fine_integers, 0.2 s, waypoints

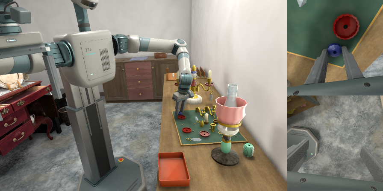R 454 -479 441, 0 0 -100, 0 -100 0, 128. L 442 357 24, -22 9 -97, -39 -92 0, 34. Base. Camera 928 -608 594, -59 72 -37, 79 60 -9
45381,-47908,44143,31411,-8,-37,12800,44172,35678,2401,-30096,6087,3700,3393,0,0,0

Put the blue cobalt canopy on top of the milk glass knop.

45416,-47906,44130,31406,-10,-26,12800,44175,35607,2431,-30099,6088,3675,2,10,-17,-5
